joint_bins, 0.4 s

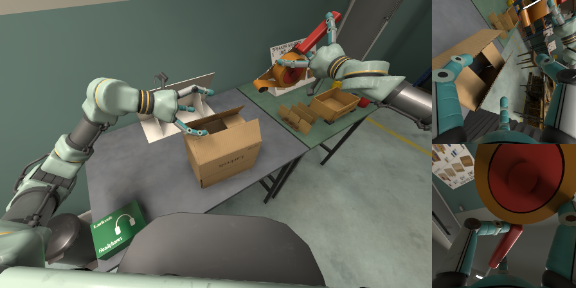R joints 82 54 -79 100 30 -39 35, 726 -269 443, 96 24 -15, -6 68 73, 117, tips 0 4 131, 81 45 141, -91 50 134. L joints 46 39 -31 120 -125 78 -29, 517 74 344, 39 -79 -47, 20 -42 88, 118, tips 0 67 146, 58 -34 147, -58 -33 147. Torso joints 417. Base. Head 3 50. Camera 104 3 688, 64 4 -77, 5 -100 0

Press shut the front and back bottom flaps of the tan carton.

106 133 123 137 74 144 93 211 128 128 128 128 128 128 128 128 128 131 122 125 122 125 127 129 212 128 128 128 128 128 128 128 128 128 128 128 128 128 128 128
